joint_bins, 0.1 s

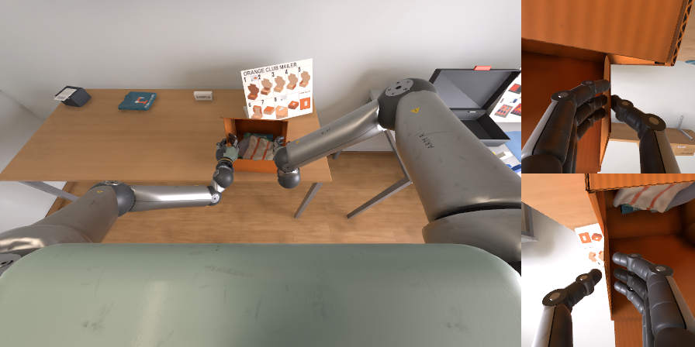R joints 86 13 -131 105 -61 -81 102, 606 -105 1031, 92 -6 -39, 6 100 -1, 16, tips 0 -18 144, 23 15 146, 0 16 146, -23 15 147. L joints 44 31 -102 87 63 -45 -35, 658 149 994, 98 3 -22, -5 100 -7, 0, tips 0 8 144, 23 -7 145, 0 -8 146, -23 -8 146. Torso joints 911. Base. Head 0 60. Camera 122 2 1621, 49 0 -87, 0 -100 0

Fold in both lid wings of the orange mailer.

119 138 140 136 121 117 121 43 128 128 128 128 128 128 128 128 128 128 128 128 128 128 128 128 128 128 128 0 128 128 128 128 128 128 128 128 128 128 128 128 128 128 128 128 128 128
